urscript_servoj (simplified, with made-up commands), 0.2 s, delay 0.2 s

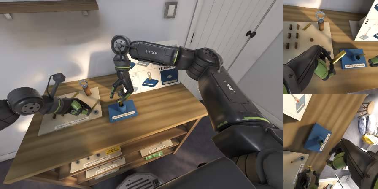R joints 95 25 -84 87 -65 97 -14, 442 -20 150, -12 72 -68, -34 -67 -65, 8, tips 15 30 125, 15 64 125, 7 44 74, -10 40 66, -21 39 59. L joints 81 55 -81 116 79 -61 93, 452 103 89, -23 -66 -72, -88 -17 44, 6, tips 18 -30 107, 18 -57 109, 7 -45 63, -10 -43 56, -22 -42 51. Torso joints 366. Base. Camera 99 -26 497, 66 -23 -71, -33 -94 0
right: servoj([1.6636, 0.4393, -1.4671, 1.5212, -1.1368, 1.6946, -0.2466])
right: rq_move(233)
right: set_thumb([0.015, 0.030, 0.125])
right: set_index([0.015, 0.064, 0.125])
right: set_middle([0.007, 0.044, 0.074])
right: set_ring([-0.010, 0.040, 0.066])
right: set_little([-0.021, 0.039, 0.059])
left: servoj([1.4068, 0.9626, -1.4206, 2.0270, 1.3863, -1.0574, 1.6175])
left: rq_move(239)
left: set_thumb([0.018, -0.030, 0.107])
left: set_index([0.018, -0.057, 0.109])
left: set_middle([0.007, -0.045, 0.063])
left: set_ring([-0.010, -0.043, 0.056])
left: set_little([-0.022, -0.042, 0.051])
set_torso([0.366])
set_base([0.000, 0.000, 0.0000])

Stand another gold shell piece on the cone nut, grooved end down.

right: servoj([1.6611, 0.4398, -1.4684, 1.5228, -1.1390, 1.6923, -0.2473])
right: set_middle([0.007, 0.044, 0.073])
left: servoj([1.2508, 0.9285, -1.3788, 2.0218, 1.4665, -0.7378, 1.3870])
left: rq_move(255)
left: set_thumb([0.018, -0.033, 0.104])
left: set_index([0.020, -0.049, 0.104])
set_torso([0.367])
set_base([0.000, 0.000, -0.0001])
